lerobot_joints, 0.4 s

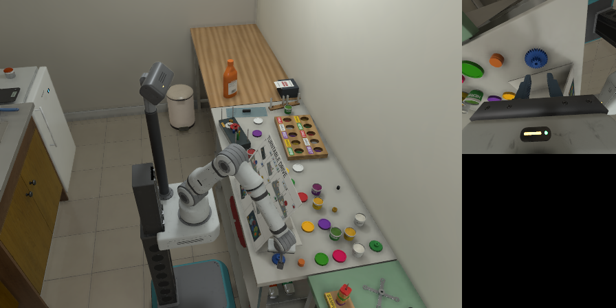R joints 50 29 112 22 54 -140, 398 -299 82, 11 36 -93, -96 27 0, 33. Torso joints 606. Base. Camera -1 -1125 1462, 15 72 -67, 98 -20 1
{"j1.pos": 50.4, "j2.pos": 29.0, "j3.pos": 111.6, "j4.pos": 22.4, "j5.pos": 54.1, "j6.pos": -140.1, "grip.pos": 30, "t1.pos": 606.2, "forward.pos": 0.0, "left.pos": 0.0, "turn_left.pos": 0.0}

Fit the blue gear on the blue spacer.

{"j1.pos": 49.9, "j2.pos": 30.0, "j3.pos": 110.9, "j4.pos": 22.6, "j5.pos": 53.5, "j6.pos": -140.3, "grip.pos": 30, "t1.pos": 606.2, "forward.pos": 0.1, "left.pos": 0.0, "turn_left.pos": 0.0}
